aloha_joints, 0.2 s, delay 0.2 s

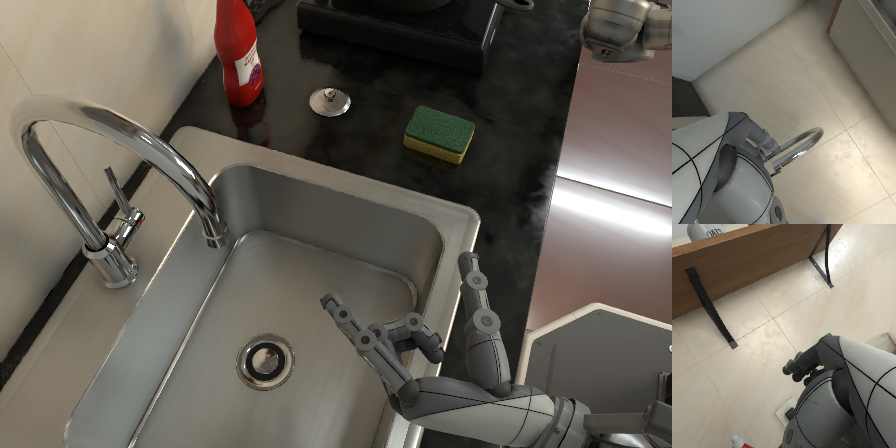R joints 37 34 -30 136 -18 -84 121, 628 -177 1184, 84 51 -17, 54 -79 29, 104, tips 9 -10 133, 25 112 135, 7 113 135, -11 113 131. L joints -7 109 -16 131 -51 -39 -120, 547 317 1169, 63 -77 7, -77 -63 2, 74, tips 9 10 133, 16 -112 134, 6 -47 80, -11 -44 72. Torso joints 665. Camera 530 525 1588, 18 -49 -85, -94 -34 0
[-0.114, 1.909, -0.285, 2.287, -0.882, -0.688, -2.088, 0.71, 0.009, 0.010, 0.133, 0.016, -0.112, 0.134, 0.006, -0.047, 0.080, -0.011, -0.044, 0.072, 0.648, 0.597, -0.515, 2.377, -0.320, -1.473, 2.108, 1.00, 0.009, -0.010, 0.133, 0.025, 0.112, 0.135, 0.007, 0.113, 0.135, -0.011, 0.113, 0.131, 0.665]

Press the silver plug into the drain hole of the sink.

[0.286, 1.717, -0.535, 2.182, -1.174, -0.312, -1.914, 0.71, 0.009, 0.010, 0.133, 0.017, -0.113, 0.135, 0.007, -0.047, 0.080, -0.011, -0.044, 0.072, 0.650, 0.597, -0.514, 2.377, -0.319, -1.475, 2.108, 1.00, 0.009, -0.010, 0.133, 0.025, 0.112, 0.135, 0.007, 0.113, 0.135, -0.011, 0.113, 0.131, 0.665]
